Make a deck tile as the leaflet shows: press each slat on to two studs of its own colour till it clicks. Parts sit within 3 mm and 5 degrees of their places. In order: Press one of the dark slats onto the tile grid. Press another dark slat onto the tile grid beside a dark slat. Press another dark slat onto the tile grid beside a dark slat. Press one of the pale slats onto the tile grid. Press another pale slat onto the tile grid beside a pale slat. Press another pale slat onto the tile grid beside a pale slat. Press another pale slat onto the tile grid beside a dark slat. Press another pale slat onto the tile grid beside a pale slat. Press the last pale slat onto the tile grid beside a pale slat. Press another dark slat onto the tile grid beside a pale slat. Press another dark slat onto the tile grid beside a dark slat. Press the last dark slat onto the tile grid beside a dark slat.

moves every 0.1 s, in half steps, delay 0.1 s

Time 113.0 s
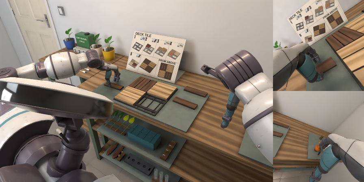C535 R580613378501600500586499551119t521486652i530630654m506630655e592606264 L449670532501600502446502416050t521477653i530407654m506407655e330617460

L502518499
L500514500
hold
L498506501
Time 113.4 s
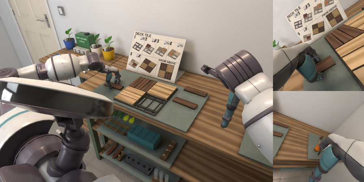C535 R580613378501600500586499551119t521486652i530630654m506630655e592606264 L450673532501600502446502416050t521477653i530407654m506407655e330617461

hold
Lt500501500
Lt500499500i500501500m500502499
Lt500495500i500504500m500506499
Li500508500
Li500504500
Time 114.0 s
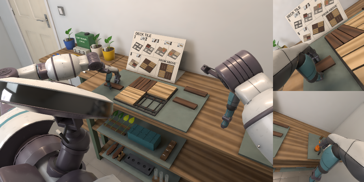C535 R580613378501600500586499551119t521486652i530630654m506630655e592606264 L450673532501600501446502416048t522476653i530408654m506409654e330617461

Lt500495500i500504500m499504500
Lt500499500i500499501m499504501
Lm500499500
L500506500t500494499i500502500m500499500
Lt500489498i500506498m500501499
